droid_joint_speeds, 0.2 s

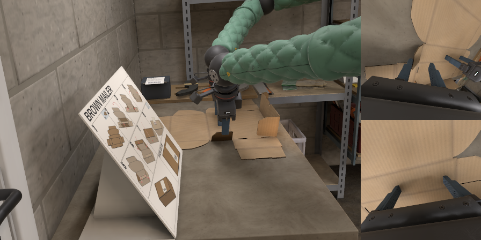R joints 78 39 -102 102 -104 73 -114, 739 -135 15, 0 0 -100, 1 -100 0, 109. L joints 76 44 -97 104 92 -53 55, 741 89 65, 0 -46 -89, 0 -89 46, 42. Torso joints 752. Base. Camera 836 1195 463, 3 -95 -32, -100 -1 -6

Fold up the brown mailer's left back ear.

[0.00, 0.00, 0.00, -0.01, 0.00, 0.00, -0.01, 0.00, -0.13, -0.01, 0.15, -0.02, 0.25, 0.25, -0.21, 0.64, 0.000, 0.000, 0.000, 0.00]
